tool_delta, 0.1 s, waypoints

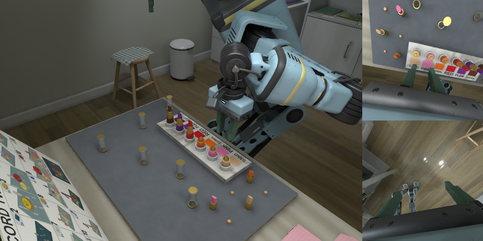R -145 368 1462, 0 100 0, -6 0 100, 110. L 124 478 605, 0 100 1, -62 -1 78, 31. Base. Camera 614, 0 59 81, 100 0 0

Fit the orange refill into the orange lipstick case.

R500500501500500500500 L492436531502500500500 B500500500
